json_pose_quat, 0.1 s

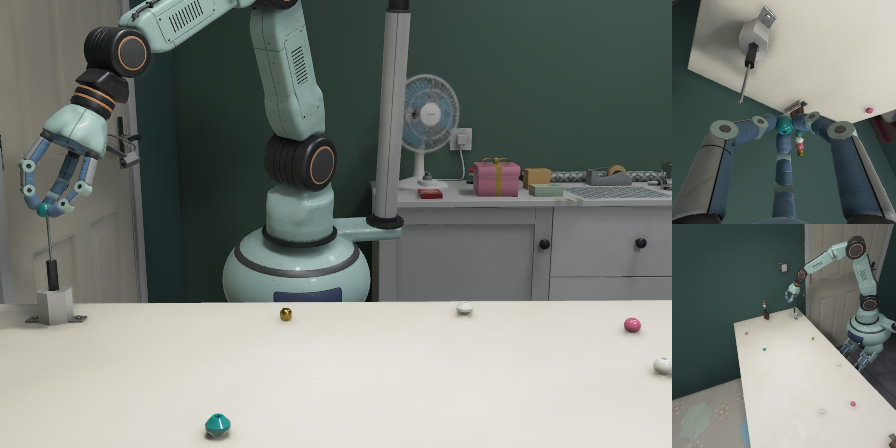R 357 -437 192, 25 -43 -86, 96 4 26, 17, tips 0 -18 146, 16 9 146, -11 6 146. Base. Camera 1399 -231 349, -96 20 -19, 21 98 -1
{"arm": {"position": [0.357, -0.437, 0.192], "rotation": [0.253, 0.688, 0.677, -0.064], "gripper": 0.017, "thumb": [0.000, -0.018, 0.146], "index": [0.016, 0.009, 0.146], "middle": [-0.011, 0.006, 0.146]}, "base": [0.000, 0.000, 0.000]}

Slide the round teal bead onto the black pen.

{"arm": {"position": [0.319, -0.443, 0.201], "rotation": [0.235, 0.720, 0.649, -0.077], "gripper": 0.002, "thumb": [0.000, -0.013, 0.144], "index": [0.009, 0.005, 0.143], "middle": [-0.007, 0.004, 0.143]}}
